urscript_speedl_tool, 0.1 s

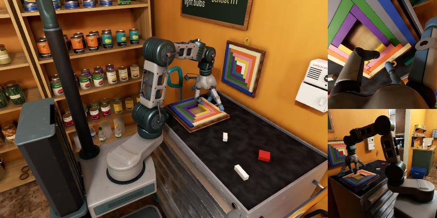R 212 551 945, 10 99 5, 87 -11 48, 27, tips 0 -22 157, 124 0 138, 0 23 157, -124 0 138. Base. Camera 1567, -1 54 84, 100 2 0

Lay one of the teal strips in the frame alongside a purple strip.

speedl(in_tool([0.145, 0.230, 0.027, 0.11, -0.02, -0.12]), a=5)
rq_move(211)
set_thumb([0.000, 0.000, 0.000])
set_index([0.000, 0.000, 0.000])
set_middle([0.000, 0.000, 0.000])
set_ring([0.000, 0.000, 0.000])
set_base([0.000, 0.000, 0.00])
